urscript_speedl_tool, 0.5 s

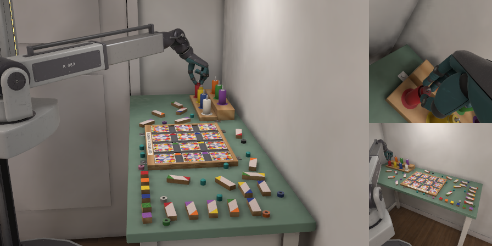R 64 465 1861, 1 100 -1, 96 0 30, 12, tips 15 33 121, 23 61 122, 6 60 123, -8 29 65, -17 30 58. Base. Camera 557, 0 34 94, 100 0 0

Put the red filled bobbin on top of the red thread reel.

speedl(in_tool([0.000, 0.000, 0.000, 0.00, 0.00, 0.00]), a=5)
rq_move(216)
set_thumb([-0.001, -0.015, 0.004])
set_index([0.002, 0.009, 0.002])
set_middle([0.000, 0.008, 0.003])
set_ring([0.000, -0.001, 0.003])
set_little([0.000, 0.000, 0.000])
set_base([0.000, 0.000, 0.000])
